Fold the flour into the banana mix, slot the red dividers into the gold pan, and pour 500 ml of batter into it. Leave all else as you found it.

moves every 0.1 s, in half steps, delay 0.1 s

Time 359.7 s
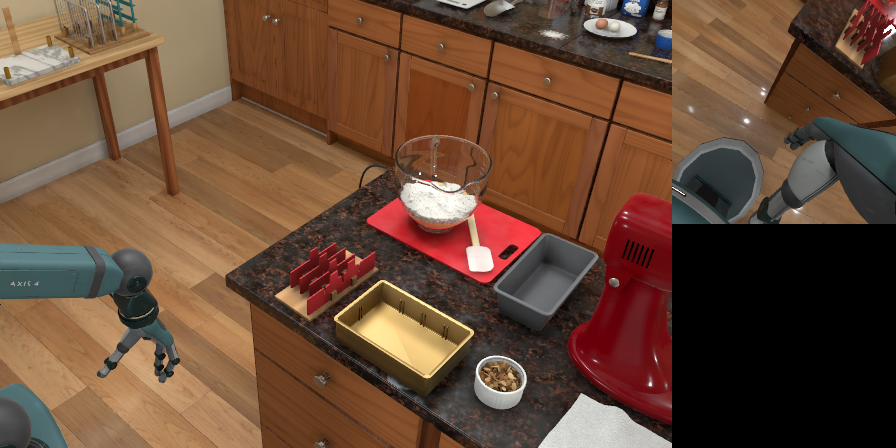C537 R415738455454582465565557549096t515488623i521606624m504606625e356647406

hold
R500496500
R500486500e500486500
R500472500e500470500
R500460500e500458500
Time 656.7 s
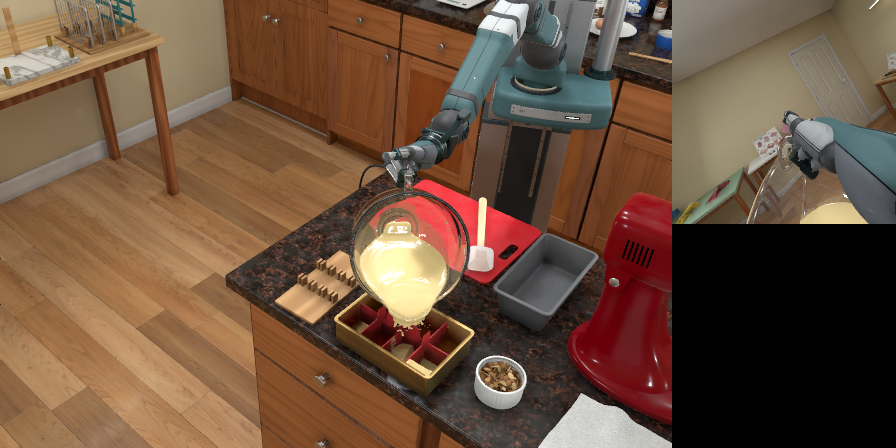C537 R539672506509519402402486488000t555600578i524543557m505544555e604631630

hold
R497486514
R492486523503502504500
R487486527503504504500
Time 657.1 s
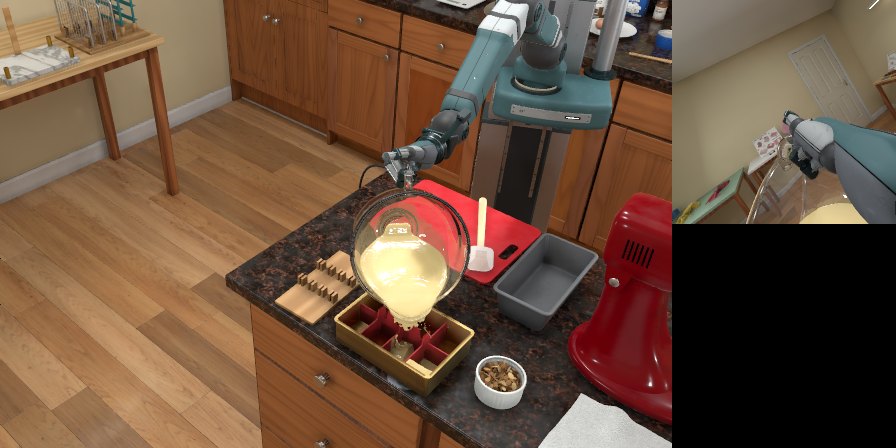C537 R538672506509519402402486488000t555600578i524543557m505544555e603631630

R490488526
R491486525503502504500
R491486525503502504500
R490486526503504504500
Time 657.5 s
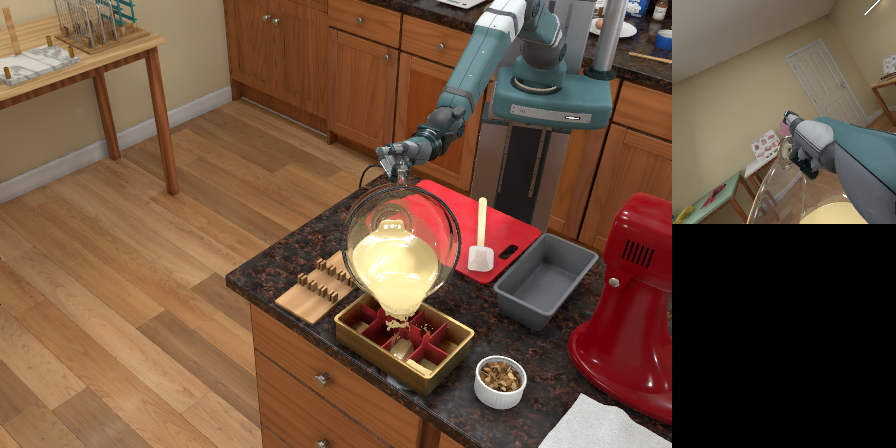C537 R535672510506519402402484491000t555600578i524543557m505544555e603629632

R489488528
R490488526503504502500
R490486526
R490486526503504504500
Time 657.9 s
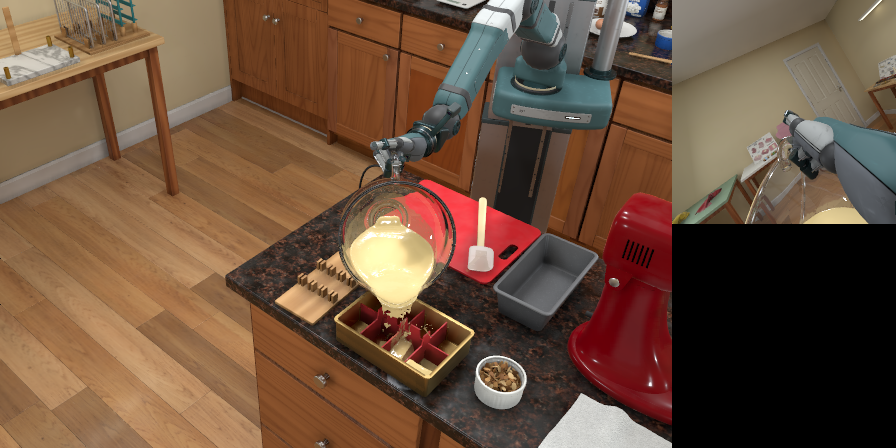C537 R533672515504519402402483493000t555600578i524543557m505544555e602627634

R491486525
R495488518
hold
hold
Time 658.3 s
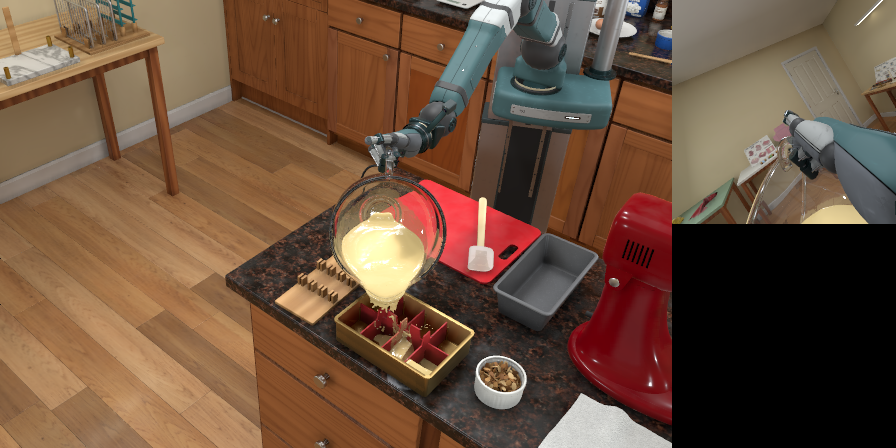C537 R530672519502519402402482495000t555600578i524543557m505544555e601626635

hold
hold
hold
hold
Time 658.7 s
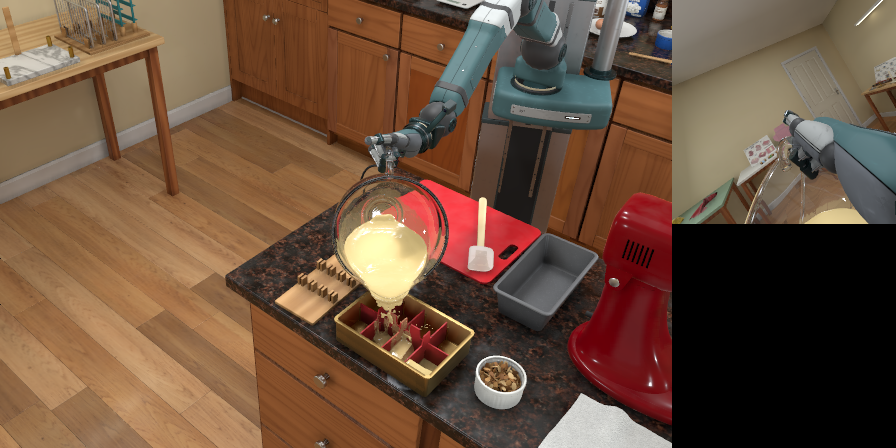C537 R530672518502519402402482495000t555600578i524543557m505544555e602626635

hold
R503488506
hold
hold
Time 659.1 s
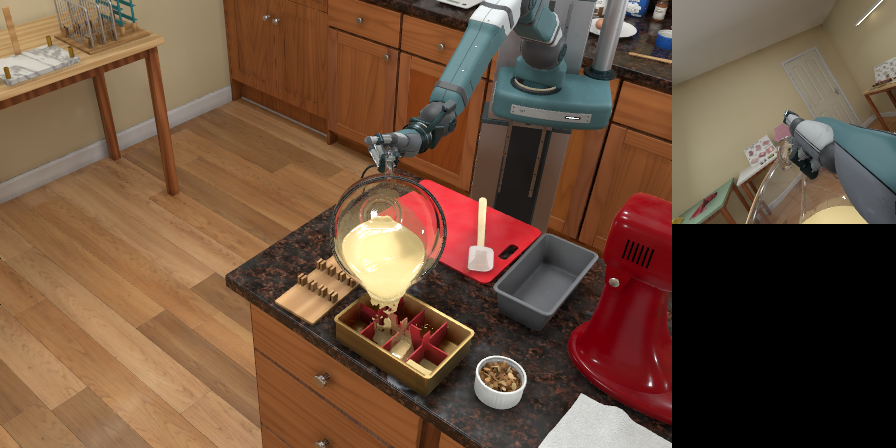C537 R530672518502519402402482495000t555600578i524543557m505544555e601626635

hold
hold
hold
hold
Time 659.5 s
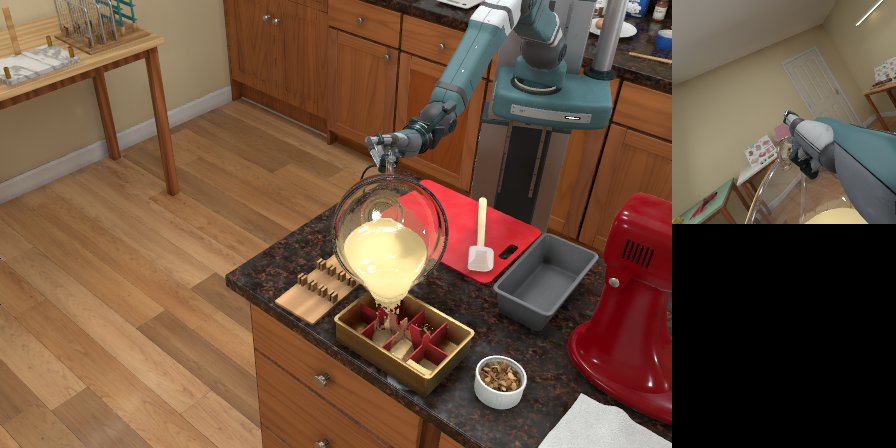C537 R530672518502519402402482495000t555600578i524543557m505544555e601626635

hold
R493486508503502504500
R485486510
R484488512503502502500
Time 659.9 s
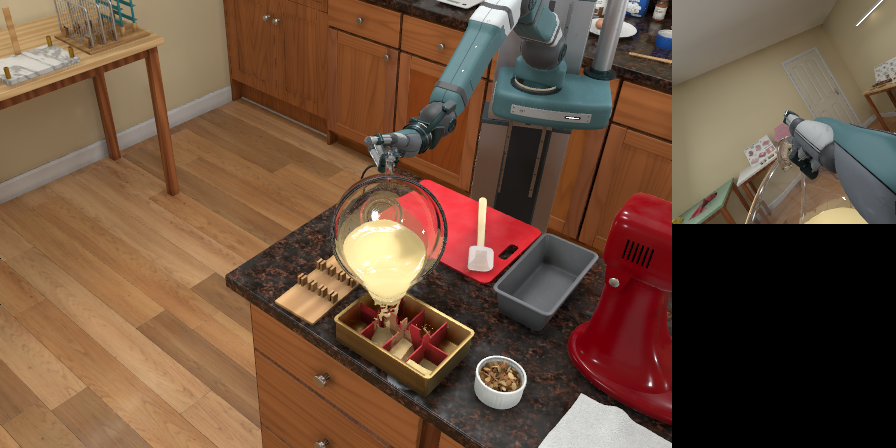C537 R529672519501518402402482495000t555600578i524543557m505544555e601627635

R486488513503502502500
R489486512
R490486513503502502500
R496486511
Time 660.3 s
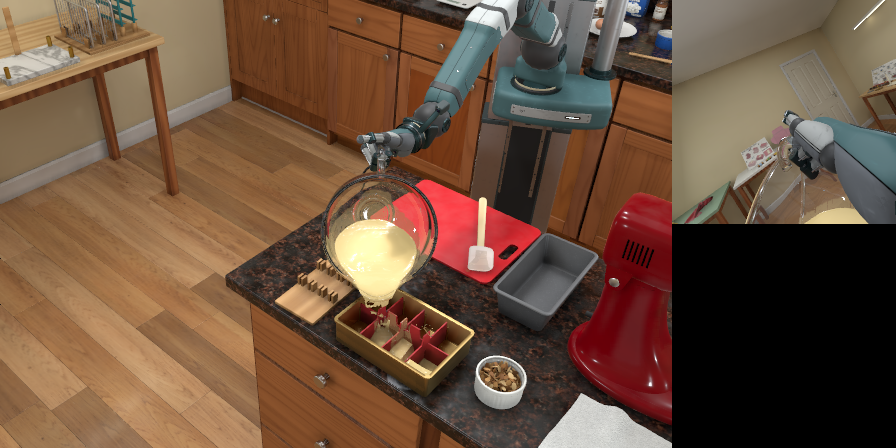C537 R526672520500519402402481497000t555600578i524543557m505544555e600627635

R499486511
R504486509
R506486510503500504500
R508488511
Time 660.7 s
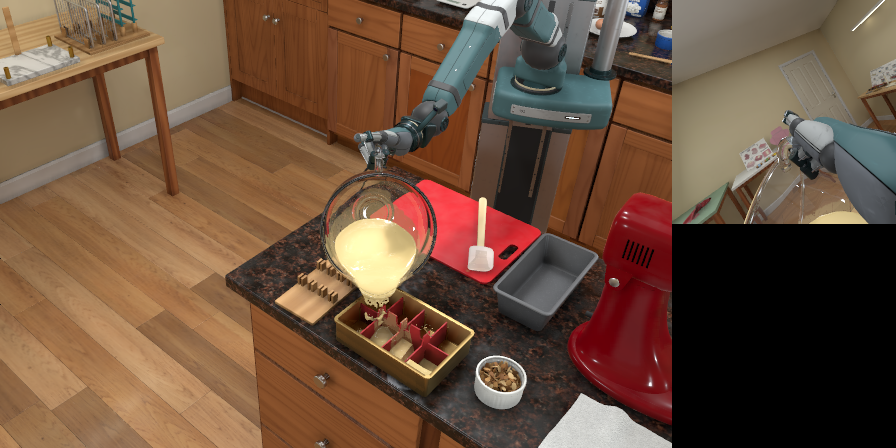C537 R525672521499519402402481497000t555600578i524543557m505544555e600627636

R509488512
R513488514
R514486515
R517486519
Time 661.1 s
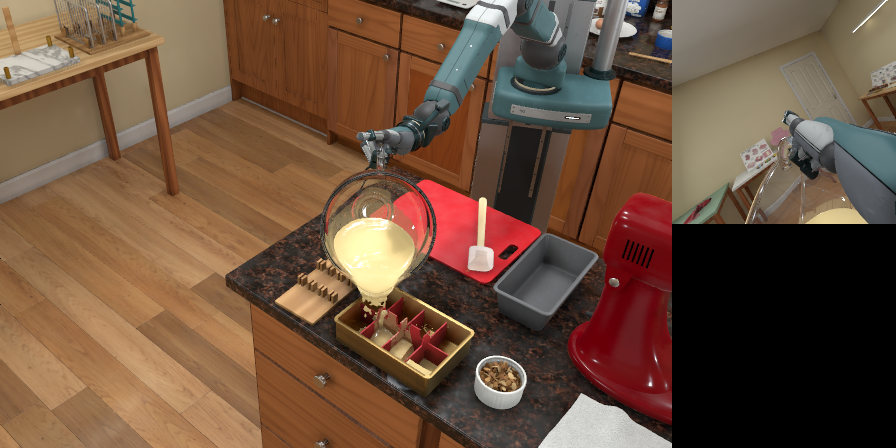C537 R526672522499519402402480497000t555600578i524543557m505544555e600626636

R519488520
R520488521
R520488518503498502500
R514486512
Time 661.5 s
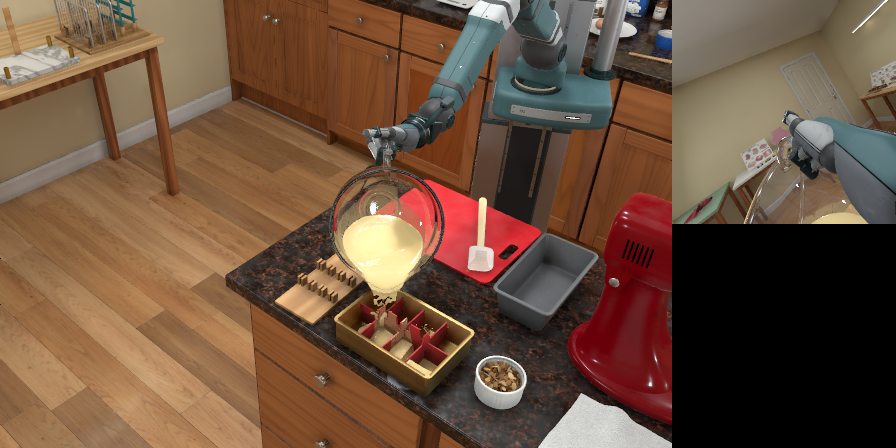C537 R529672525499519402402480497000t555600578i524543557m505544555e602623638

hold
hold
hold
hold
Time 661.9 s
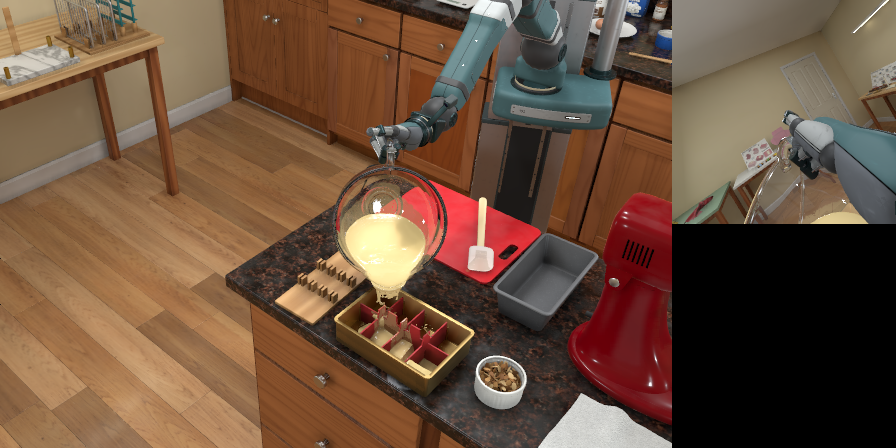C537 R531672526499519402402480497000t555600578i524543557m505544555e602622639

hold
hold
hold
hold
